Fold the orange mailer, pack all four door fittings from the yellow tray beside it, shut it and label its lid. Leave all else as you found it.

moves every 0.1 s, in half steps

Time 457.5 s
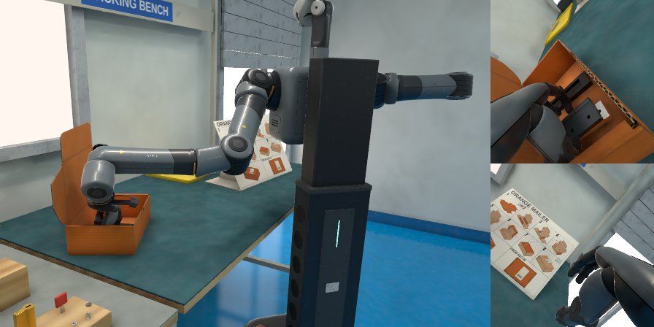C514 R602556681463591521421458544052t517512624i527581624m506581625r487540567e686506589 L410613493483599498509500400024t517481608i526426608m506455564r486457556e496555505

Lt500502500i500499500
Lt500503500i500498500
Lt500505501i500495501m500500502r500501502
Lm500501505r500501505
Lt500502501i500497501m500502507r500501505
Li500499501m500501507r500501505
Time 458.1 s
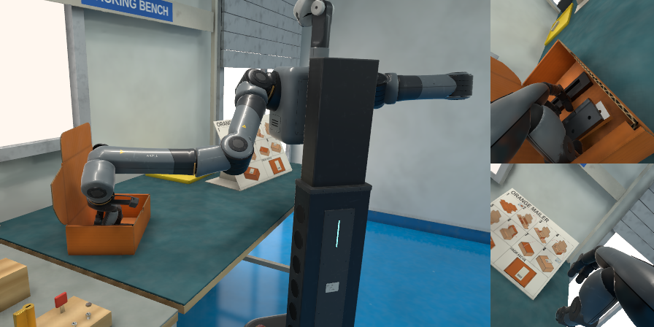C514 R602556681463591520421458544052t517512624i527581624m506581625r487540567e686506589 L410613493483599498509500400031t517486609i527421610m506456568r487458560e496555505

Lm500500506r500501505
Lr500501505
hold
hold
L500454500t500502501i500499501
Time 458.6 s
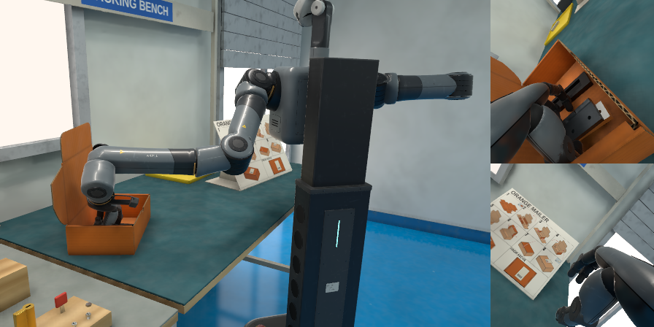C514 R602556681463591520421458544052t517512624i527581624m506581625r487540567e686506589 L410613493483599498509500400031t517486609i527421610m506456574r487460567e496555505

L500410500
L503396508
L503404520502500498500
L506434554502500496500
L506468586502500494500
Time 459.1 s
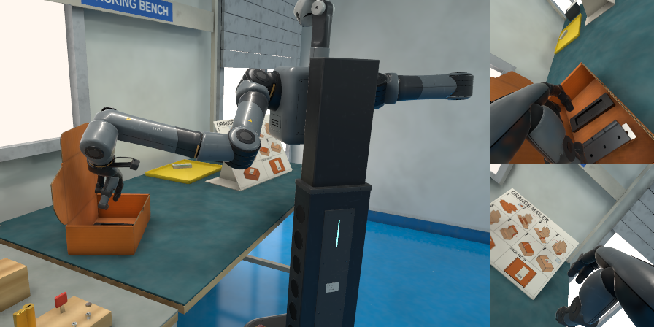C514 R602556681463591521421458544052t517512624i527581624m506581625r487540567e686506589 L411589498484599498509499400033t517488610i527420611m506456574r487460567e500550501

L507490602501498492500
L508496606501498492500
L510498606503498492500
L510498604503498492500
L509498602501498492500
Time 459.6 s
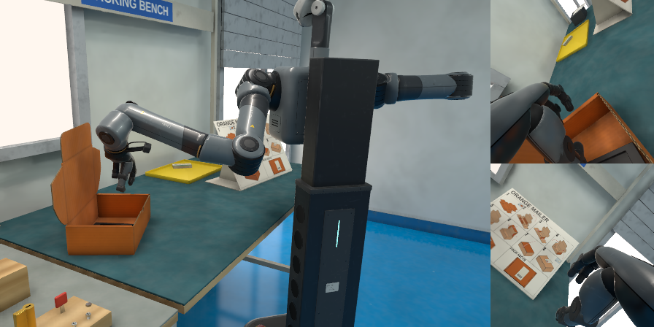C514 R602556681463591521421458544052t517512624i527581624m506581625r487540567e686506589 L413588527491600499511500401033t517488610i527420611m506456574r487460567e503555504

L509498602501498492500
L510498604502498494500
L508498604502498494500
L508498604502498494500
L508498604502498496500
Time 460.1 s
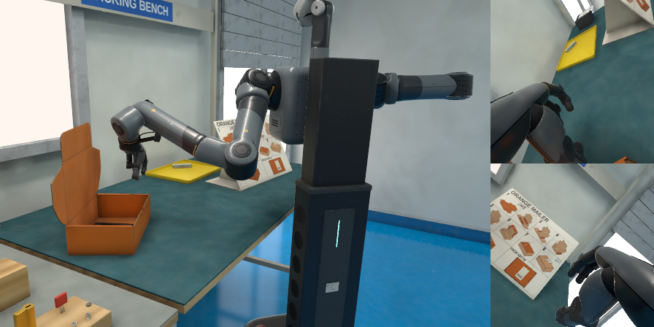C514 R602556681463591521421458544052t517512624i527581624m506581625r487540567e686506589 L415587553498600499513499401033t517488610i527420611m506456574r487460567e499560508

L508500606502498498500
L508502604
L506504604500496502500
L504504604
L506504604500496502500
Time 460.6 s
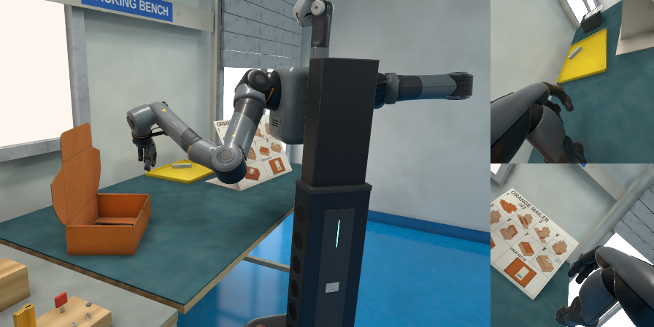C514 R602556681463591521421458544052t517512624i527581624m506581625r487540567e686506589 L417588582499600499516499401033t517488610i527420611m506456574r487460567e490564515

L506504604500496504500
L506504604500496504500e463524547
L506506604500496504500
L504506604500496502500
L504504604500496502500
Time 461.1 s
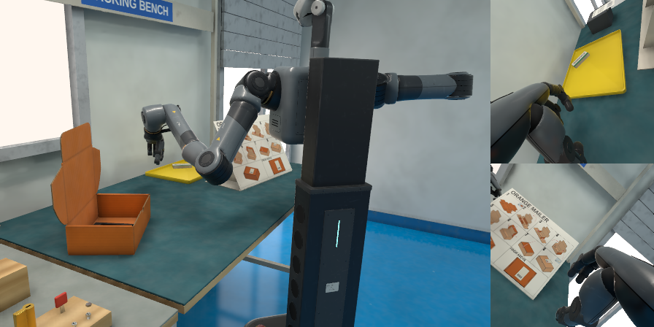C514 R602556681463591521421458544052t517512624i527581624m506581625r487540567e686506589 L419590614497600498520499402033t517488610i527420611m506456574r487460567e479570528

R500500500 L506504604500496504500
L506504604502496504500
L506506604502496504500
L506506604500496502500
L506506604500496502500
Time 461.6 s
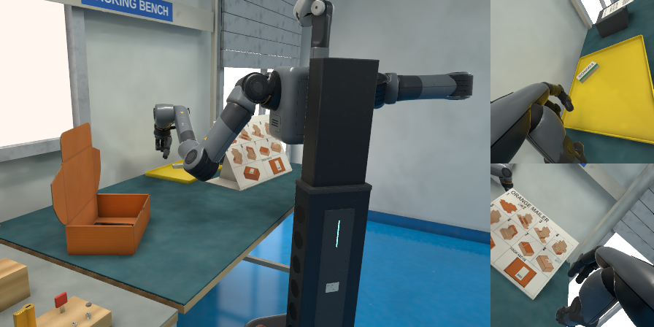C514 R602556681463591521421458544052t517512624i527581624m506581625r487540567e686506589 L420591643494600498523499403033t517488610i527420611m506456574r487460567e467572547

L506506604500496504500e478506586
L506506604500496504500
L506506606500496502500
L506506604500496504500
L506506604
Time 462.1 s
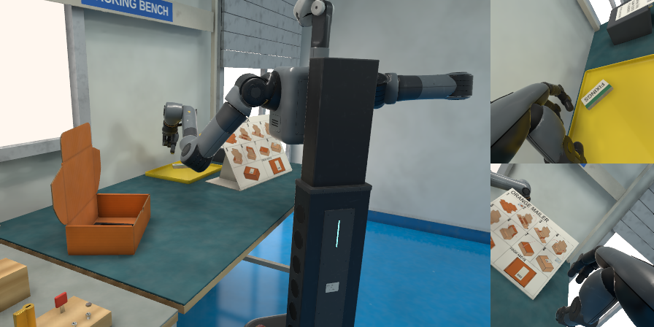C514 R602556681463591521421458544052t517512624i527581624m506581625r487540567e686506589 L421592669492600497527499404033t517488610i527420611m506456574r487460567e462572571

L506506604502496502500
L505504598500496502500
L504504560500498502500
L503502520
hold
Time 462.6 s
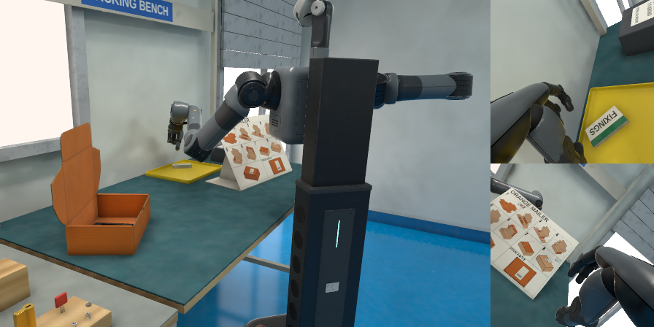C514 R602557681463591520421458544052t517512624i527581624m506581625r487540567e686506589 L422593691490599496530499405033t517488610i527420611m506456574r487460567e461568588

hold
hold
hold
L500502502
L498502500
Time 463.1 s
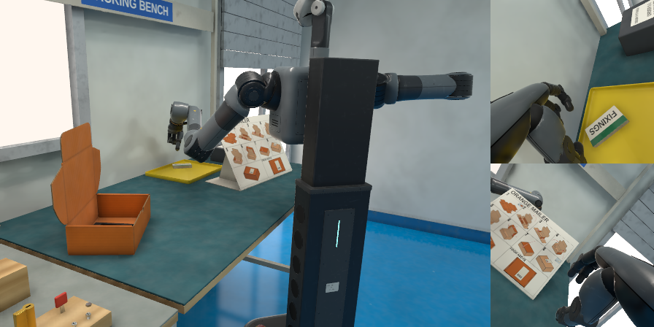C514 R602556681463591520421458544052t517512624i527581624m506581625r487540567e686506589 L422593691490599497530500405033t517488610i527420611m506456574r487460567e461568588

hold
hold
hold
L511534507500498500500
L519566515
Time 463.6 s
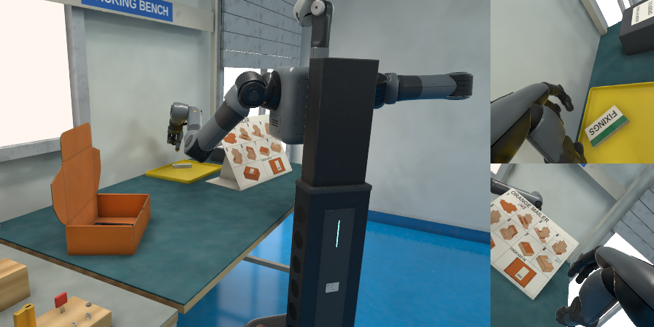C514 R602556681463591521421458544052t517512624i527581624m506581625r487540567e686506589 L422596692490599497530500405033t517488610i527420611m506456574r487460567e462569588

L523580518500498500500
L519576517500496500500
L513560511
L506542506
L502530500
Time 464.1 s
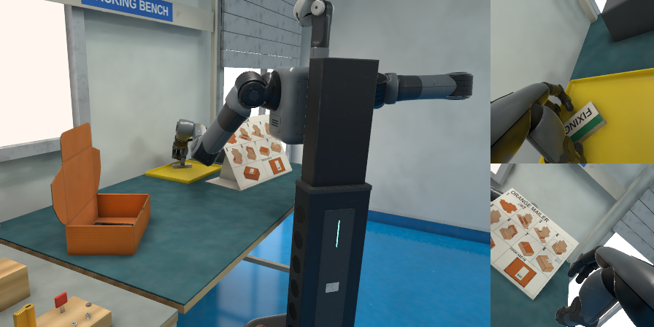C514 R602556681463591520421458544052t517512624i527581624m506581625r487540567e686506589 L426614695490599496532499405033t517488610i527420611m506456574r487460567e468572590

L502524498
L500514500
L502514498i500499501
hold
Li500499502
Lt501496498i500503499
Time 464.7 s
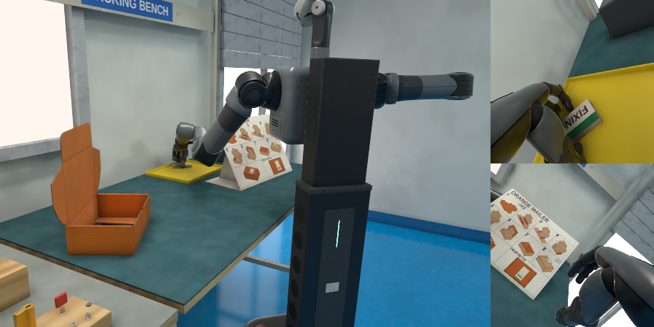C514 R602556681463591521421458544052t517512624i527581624m506581625r487540567e686506589 L426616695490599497532501405033t517488610i527420611m506456574r487460567e468572590

Lt500494498i499505499
L500512498
Lt500496499i500505500
Lt500496499i499505500
Lt500496500i499505500
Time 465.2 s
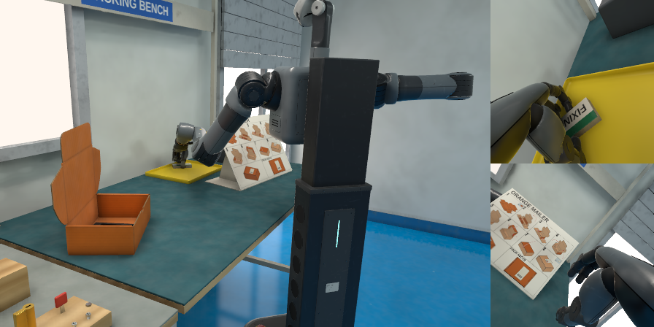C514 R602556681463591521421458544052t517512624i527581624m506581625r487540567e686506589 L427617696490599497532501405024t517481608i526426608m506456574r487460567e468572590

Lt500501500i500500501
Lt501497499i500504499m500500499r500500499
Lt501492498i499508498m500500497r500500497
Lt501489497i499511496
Li499510497m500500497r500500497
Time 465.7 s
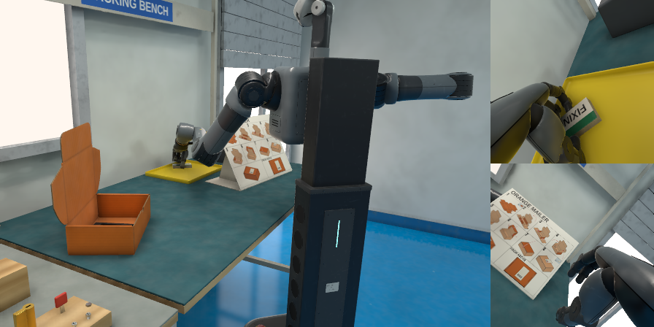C514 R602556681463591521421458544052t517512624i527581624m506581625r487540567e686506589 L427617696490599497532500405021t517480607i526428608m506456572r487460564e468572590

Lt502488498i499511497m500500497r500500497
Lm500500497r500500497
Li499512497m500500497r500500497
L500506498m500500497r500500497
L500504498
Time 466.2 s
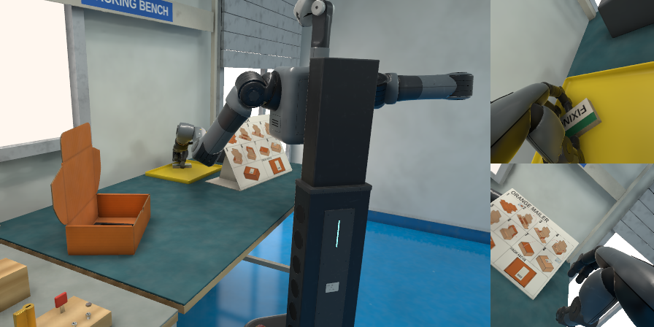C514 R602556681463591521421458544052t517512624i527581624m506581625r487540567e686506589 L427617695490599497532500405021t516479608i526429608m506456568r487460560e468572590

L500496498t503488497m500500497r500499498
L500480498
L500442498
L500410494m500499499r500499499
L498406474
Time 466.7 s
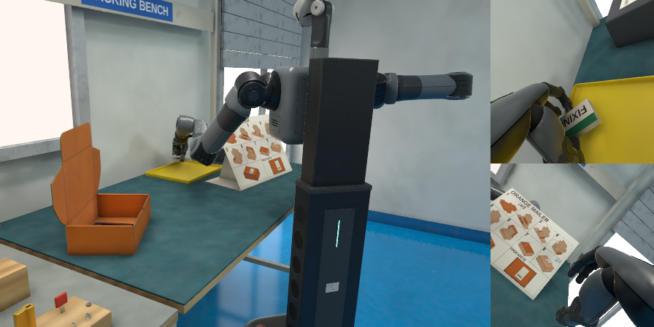C514 R602556681463591520421458544052t517512624i527581624m506581625r487540567e686506589 L427608695490599497532500405021t516479608i526429609m506456564r487459558e466571590

L494418448500502500500
L492446420500504498500
L491476400500504496500
L488490393500504496500
L490492392500506498500
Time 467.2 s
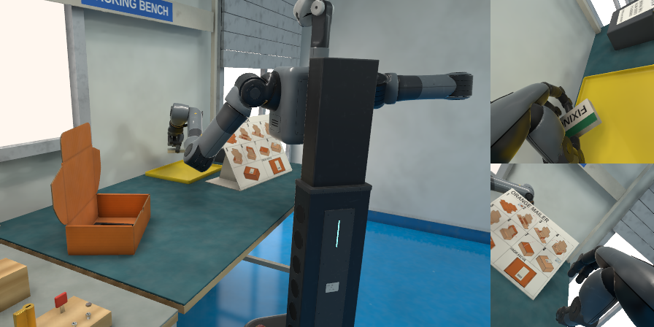C514 R602556681463591520421458544052t517512624i527581624m506581625r487540567e686506589 L425593673492600498529500404021t516479608i526429609m506455564r487458557e464573571

L490494392500506498500
L490494390500504496500
L490494390498504496500
L490494390498504496500
L490494390500504496500
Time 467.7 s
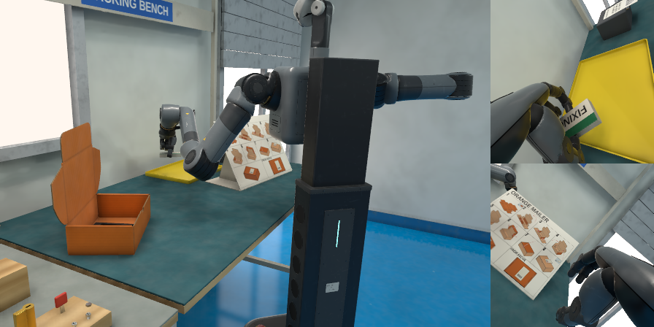C514 R602556681463591520421458544052t517512624i527581624m506581625r487540567e686506589 L423591644494600498525500403021t516479608i526429609m506455564r487458557e469573546

L492494392500506498500
L492494392500506498500e541490429
L490494392500504496500
L490494390500504496500
L490494390500504498500
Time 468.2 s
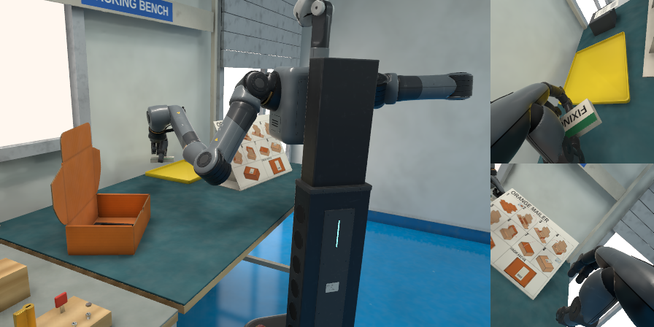C514 R602556681463591520421458544052t517512624i527581624m506581625r487540567e686506589 L420590614496600500521500402021t516479608i526429609m506455564r487458557e480570526

L490494392500504498500
L492494392500504496500
L492496392498504496500
L490496394498504496500
L490494392500506498500
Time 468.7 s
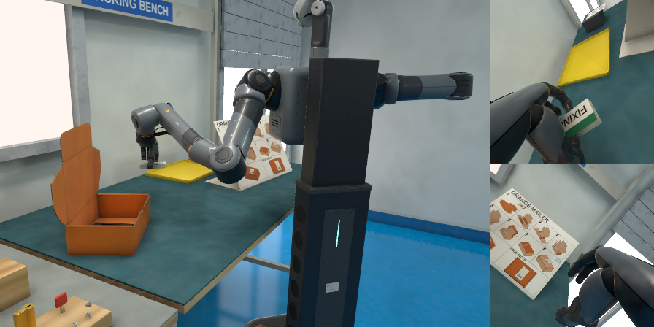C514 R602556681463591520421458544052t517512624i527581624m506581625r487540567e686506589 L418588587498600500517500402021t516479608i526429609m506455564r487458557e492563513

L490496392500506498500
L490496392
L488498395500502500500
L486500395500504502500
L486502395498504504500
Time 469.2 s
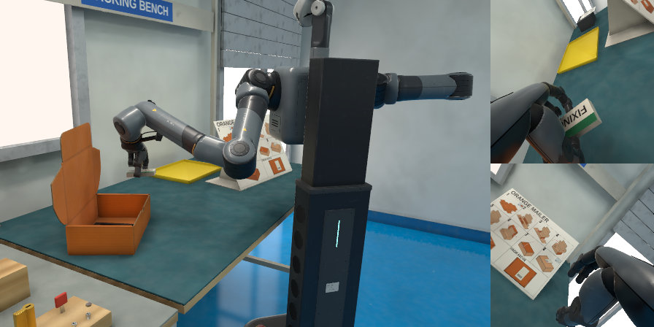C514 R602556681463591520421458544052t517512624i527581624m506581625r487540567e686506589 L415587555498600500513501401021t516479608i526429609m506455564r487458557e499558506

L486502393498502504500
L486504395498502504500
L484504395498504506500
L484504395498504506500
L486504397498502506500
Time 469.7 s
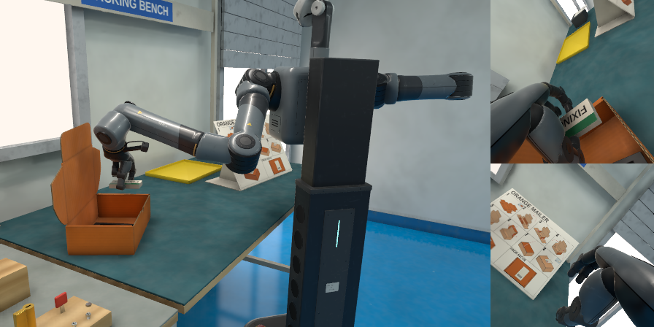C514 R602556681463591520421458544052t517512624i527581624m506581625r487540567e686506589 L411588525493600500510501400021t516479608i526429609m506455564r487458557e501553503

L487502403498502506500
L492500440
L499500480
hold
hold
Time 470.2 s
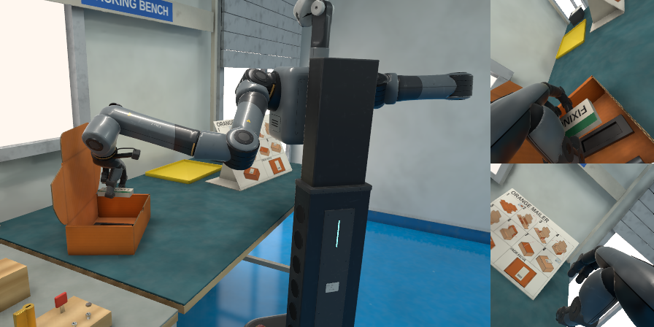C514 R602556681463591521421458544052t517512624i527581624m506581625r487540567e686506589 L409589511490599500509500400021t516479608i526429609m506455564r487458557e499550501

L500500502498500500500t504488496r500499500
hold
L498518500
L498548502
L500568504
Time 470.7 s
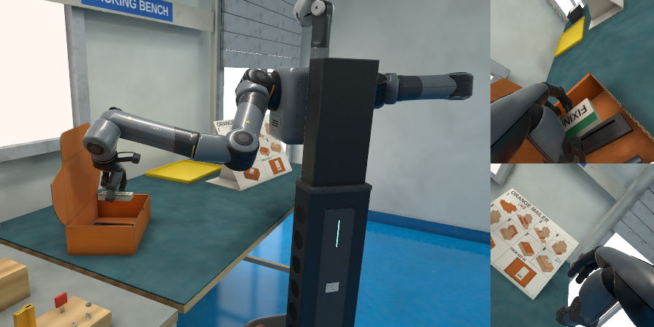C514 R602556681463591521421458544052t517512624i527581624m506581625r487540567e686506589 L409594512490599499509500400021t517479608i526429609m506455564r486457557e499551502

L498574504
L500566502500502502500
L500552500
L500538500
L500532502
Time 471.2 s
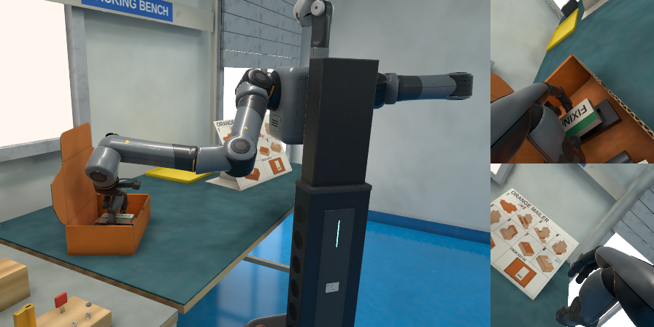C514 R602556681463591521421458544052t517512624i527581624m506581625r487540567e686506589 L409610512489599499508500400021t517479608i526429609m506455564r486457557e498557506

L500522500
L500510500
hold
hold
hold
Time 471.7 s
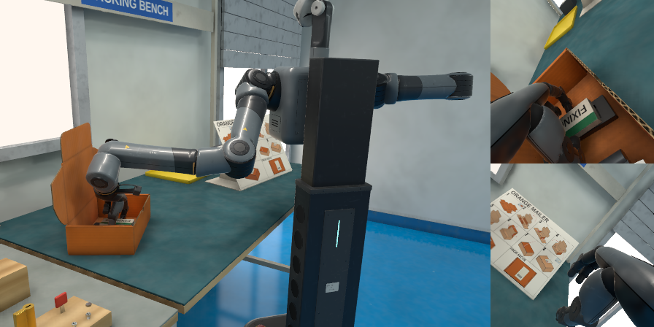C514 R602556681463591521421458544052t517512624i527581624m506581625r487540567e686506589 L409613512489599499507500400021t517479608i526429609m506455564r486457557e498557507

hold
L500498500
L500496498
hold
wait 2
Lt502494498i500506498
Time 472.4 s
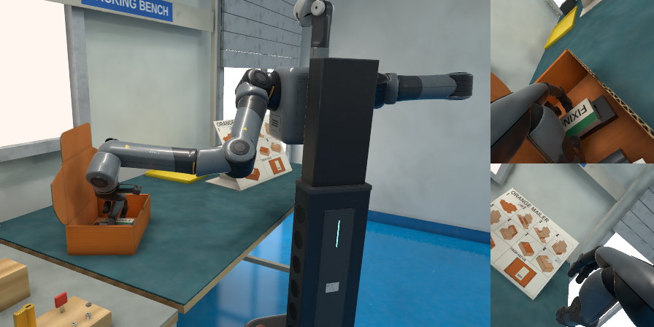C514 R602556681463591520421458544052t517512624i527581624m506581625r487540567e686506589 L409613512489599499508500400021t517479608i526429609m506455564r486457557e498557506

Lt500501500i500501500
Li500499500
Lt500502500i500499500
Lt500502500i500498500
Lt500503500i500498500
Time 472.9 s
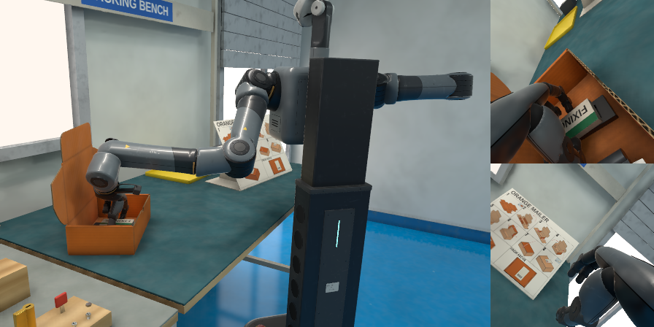C514 R602556681463591520421458544052t517512624i527581624m506581625r487540567e686506589 L409613512489599499508500400025t517482608i526426609m506455564r486457557e498557506

Lt500506501i500494501m500501504r500501504
Lt500504501m500501507r500501505
Li500497501m500501507r500501505
Lm500500506r500501505
Lm500500504r500501504
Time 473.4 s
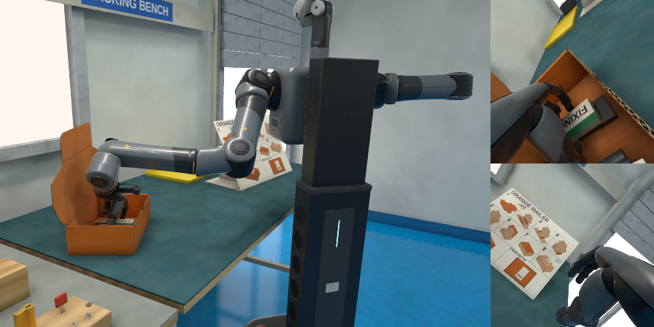C514 R602556681463591521421458544052t517512624i527581624m506581625r487540567e686506589 L409613512489599499508500400032t517487609i527421610m506457573r487459564e498557506

Lr500501503
Lm500500502r500501502
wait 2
R499504516502504502500e501504512 L502456500
R496506532504508502500e502506522 L502412502
R497508540504510504500e502506526 L502396506
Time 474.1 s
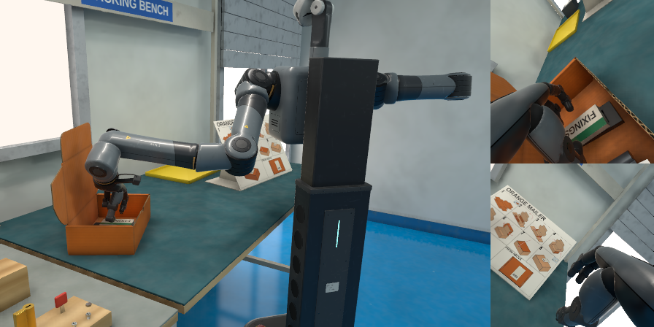C514 R601557683463590522422457545052t517512624i527581624m506581625r487540567e686507592 L409606512489599499508500400032t517487609i527421610m506457575r487460567e499555504

R497510540504510504500e500506530 L505402518500500498500
R497506538504508504500e500500528 L513426545500502496500
R497506536504510504500e498496528 L523454572502504494500
R498506534506514504500e498486522 L528470586502506494500
R502502532508518503500e495470518 L526478586502504494500
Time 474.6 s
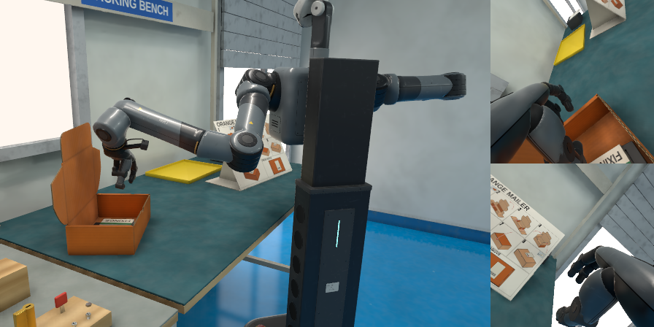C514 R600559695462588530429452551052t517512624i527581624m506581625r487540567e686506599 L414585527492600499505499400032t517487609i527421610m506457575r487460567e502552502

R502500524506514504500e499492510 L523484574502504494500
R497498514506510506500e504542496 L521486563
R501496514506510506500 L518486557502502496500
R499498516506512506500 L521486563502504496500
R500498524506516506500 L524482580502506496500
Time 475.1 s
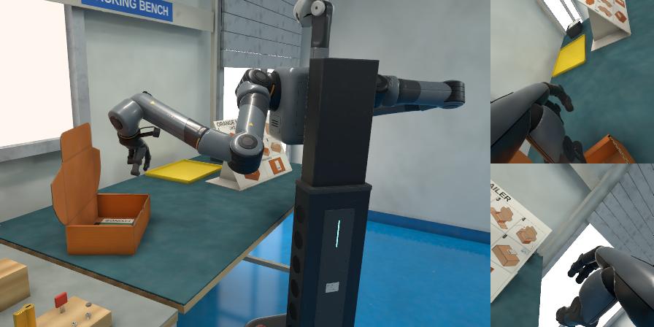C514 R601558701463584539438446557052t517512624i527581624m506581625r487540567e686518599 L420581545496600499502500400032t517487609i527421610m506457575r487460567e502553503

R500496528509516507500 L525480592502508496500
R502498528509516507500 L523478597502510494500
R502498526508518505500 L519478597504512494500
R504496524508518505500 L515480597506514496500
R506496524509518507500 L513480597506516498500
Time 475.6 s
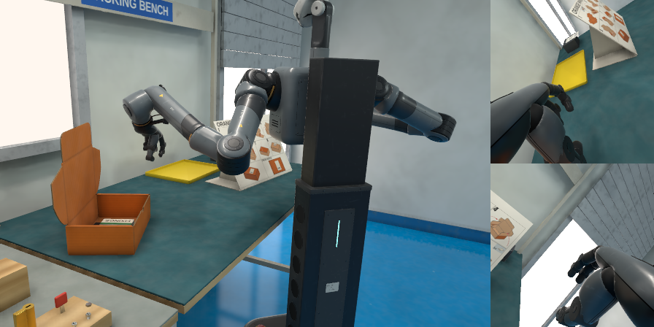C514 R601558709465579551451438562052t517512624i527581624m506581625r487540567e679546596 L426575572501600502492502400032t517487609i527421610m506457575r487460567e493555506

R506496524509518507500 L511480597506518498500
R508496523508518505500 L511480597506520498500
R508498522508518505500 L509478600508520499500
R509498519509516507500 L507478600508520499500
R511496519509516507500 L507480598508520497500
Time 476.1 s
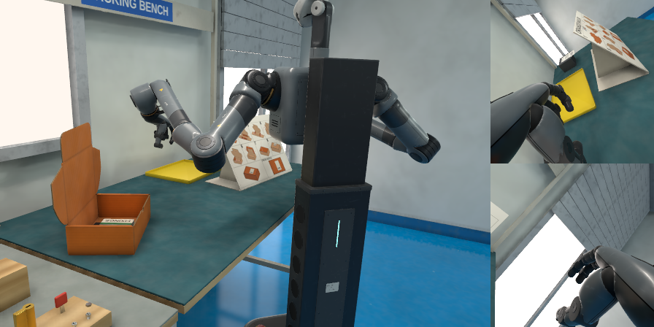C514 R604557715470572562466431564052t517512624i527581624m506581625r487540567e667564595 L429569600503600507474507404032t517487609i527421610m506457575r487460567e475556515

R511496519508518505500 L509480598508520497500
R511496517508518505500 L509480598508520497500
R511496513506514506500 L509478598508522499500
L509478600508522499500
R502500502500502500500 L509480598506520500500
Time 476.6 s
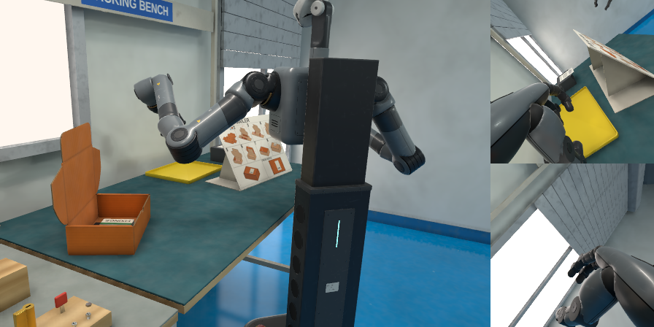C514 R606556719475567570478426563052t517512624i527581624m506581625r487540567e655574594 L431564627507599511455513412032t517487609i527421610m506457575r487460567e456554532

L509480598508520497500
L508482580508516497500
L503490540
hold
hold
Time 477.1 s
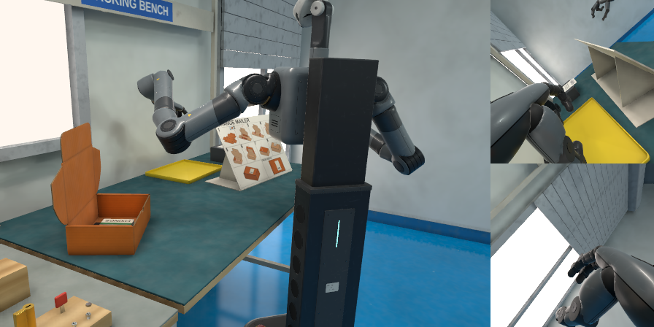C514 R606556719475567570478426563052t517512624i527581624m506581625r487540567e655575594 L433560644510599514446517418032t517487609i527421610m506457575r487460567e447551545

hold
hold
L500502502
R498500502 L500502502
R498500502
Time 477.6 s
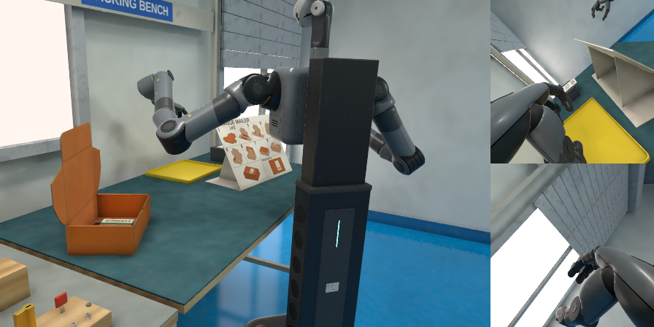C514 R606556719475567570478426563052t517512624i527581624m506581625r487540567e655575594 L433561644510598514446517418032t517487609i527421610m506457575r487460567e447551545

hold
hold
hold
R500490500e500490498 L500492500e502494504
R500474500e500474498 L500476500e502478504
R500460500e500460500 L500460500e500462502
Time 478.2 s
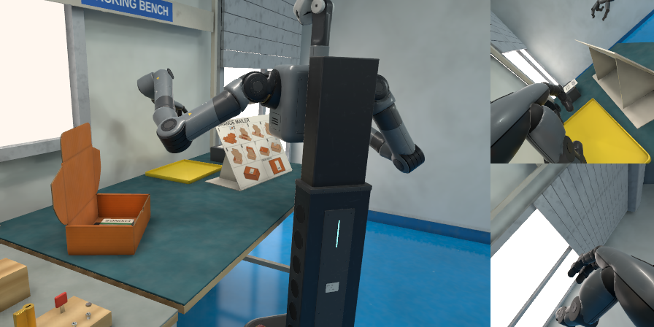C514 R606554720475567570478426563052t517512624i527581624m506581625r487540567e655572594 L433559644510598514446517418032t517487609i527421610m506457575r487460567e448549545

R500454500e502456500 L500452500e498454502
R500452500e502456502 L500450500e498454502
R500456500e500458500 L500456500e498456500
R500468500e498462494 L500470500e502462498
R500486500e498480494 L500486500
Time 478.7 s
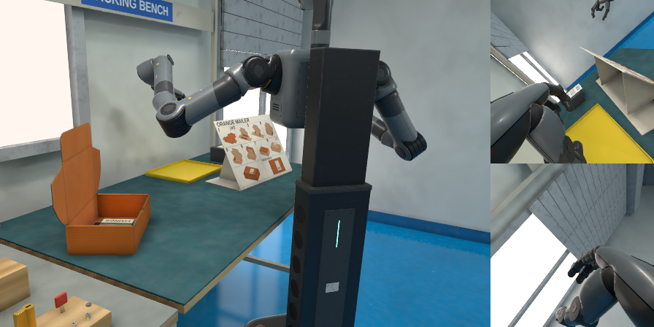C514 R606541720475567570478426563052t517512624i527581624m506581625r487540567e655560594 L433546644510598514446517418032t517487609i527421610m506457575r487460567e448537545

Re500496496
R500500500
hold
hold
hold
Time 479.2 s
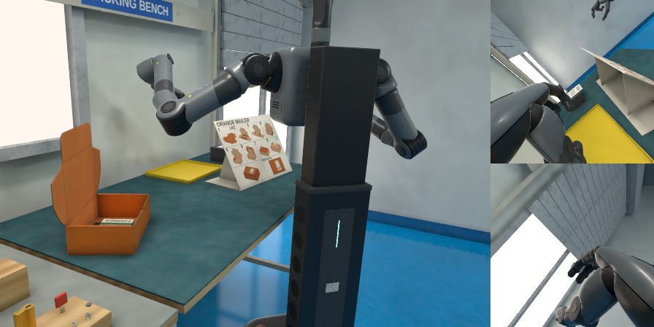C514 R606541720475567570478426563052t517512624i527581624m506581625r487540567e655560594 L433546644510598514446517418032t517487609i527421610m506457575r487460567e448536545

B497500504
B492500512
B485500523
L499498492 B478499534
B472499543
